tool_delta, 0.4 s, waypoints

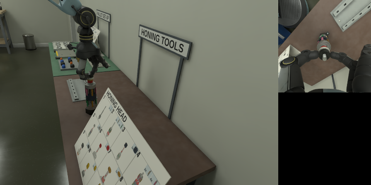R -219 360 790, 2 100 4, 30 -4 95, 31, tips 0 -29 158, 30 122 160, 0 25 161, -30 125 157. Camera 580, 4 48 88, 100 -9 0

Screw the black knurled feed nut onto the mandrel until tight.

R500500500501498559484t500508496i500495504m500484492r500490508
